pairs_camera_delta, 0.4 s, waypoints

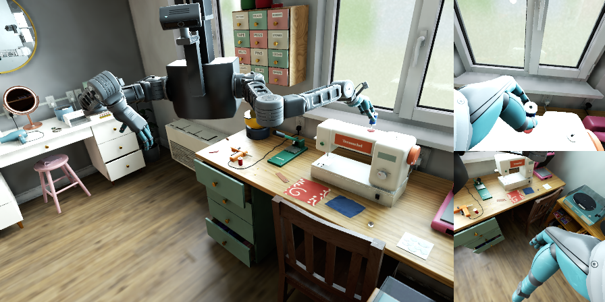R -337 -53 1021, -25 62 75, 91 41 -4, 96, tips 15 -12 123, 21 106 124, 4 106 125, -13 107 122. L 643 -150 1207, 60 80 9, -49 45 -75, 13, tips 14 -27 124, 15 -65 126, 7 -44 66, -10 -42 59. Base. Camera 1616, -9 -88 -47

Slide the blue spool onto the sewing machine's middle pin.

R: position x=+0 y=+0 z=+0 index index_x=+0 index_y=+0 index_z=+0 ring ring_x=+0 ring_y=+0 ring_z=+0 | L: position x=+1 y=+9 z=+5 grip=-13 thumb thumb_x=+1 thumb_y=-5 thumb_z=-1 index index_x=+0 index_y=+5 index_z=-1 middle middle_x=+0 middle_y=+0 middle_z=+0 ring ring_x=+0 ring_y=+0 ring_z=+0 | base forward=+0 left=+0 turn_left=+0.0
